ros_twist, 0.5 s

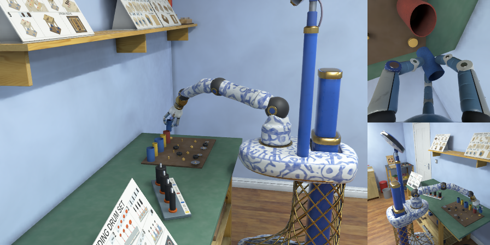R 725 -410 113, 48 -29 -83, 72 -41 56, 30, tips 0 -19 145, 21 11 146, -23 12 146. Base. Camera 43 1728 772, 26 -93 -28, -97 -26 -3

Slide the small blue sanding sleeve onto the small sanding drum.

twist: {linear: {x: -0.050, y: 0.172, z: 0.108}, angular: {x: 0.00, y: 0.00, z: 0.00}}
gripper: {position: 0.015}
thumb: {thumb_x: 0.000, thumb_y: 0.000, thumb_z: 0.000}
index: {index_x: -0.003, index_y: 0.003, index_z: 0.000}
middle: {middle_x: 0.002, middle_y: 0.003, middle_z: 0.000}
cmd_vel: {linear: {x: 0.000, y: 0.000}, angular: {z: 0.000}}
